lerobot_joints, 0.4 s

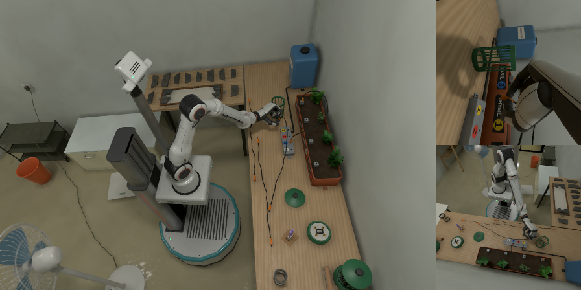R joints -44 24 120 26 -39 -54, 604 436 111, 78 -5 -63, 24 94 22, 0, tips 24 53 154, 26 78 156, 9 64 89, -14 60 80, -31 59 72. Torso joints 477. Base. Camera 503 -638 1402, -18 55 -81, 98 10 -14
{"j1.pos": -44.2, "j2.pos": 24.2, "j3.pos": 120.1, "j4.pos": 26.5, "j5.pos": -38.9, "j6.pos": -53.6, "grip.pos": 0, "thumb_x.pos": 24.1, "thumb_y.pos": 52.9, "thumb_z.pos": 153.8, "index_x.pos": 26.1, "index_y.pos": 78.1, "index_z.pos": 155.9, "middle_x.pos": 9.1, "middle_y.pos": 64.0, "middle_z.pos": 89.0, "ring_x.pos": -14.2, "ring_y.pos": 60.4, "ring_z.pos": 79.8, "little_x.pos": -31.0, "little_y.pos": 59.4, "little_z.pos": 72.2, "t1.pos": 477.5, "forward.pos": 0.0, "left.pos": 0.0, "turn_left.pos": 0.0}

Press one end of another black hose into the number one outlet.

{"j1.pos": -36.4, "j2.pos": 28.8, "j3.pos": 117.7, "j4.pos": 2.9, "j5.pos": -45.3, "j6.pos": -54.7, "grip.pos": 0, "thumb_x.pos": 28.4, "thumb_y.pos": 76.5, "thumb_z.pos": 141.0, "index_x.pos": 31.1, "index_y.pos": 56.0, "index_z.pos": 142.0, "middle_x.pos": 9.1, "middle_y.pos": 64.0, "middle_z.pos": 88.9, "ring_x.pos": -14.6, "ring_y.pos": 60.0, "ring_z.pos": 79.7, "little_x.pos": -30.4, "little_y.pos": 59.4, "little_z.pos": 72.0, "t1.pos": 477.5, "forward.pos": 0.0, "left.pos": 0.0, "turn_left.pos": 0.0}
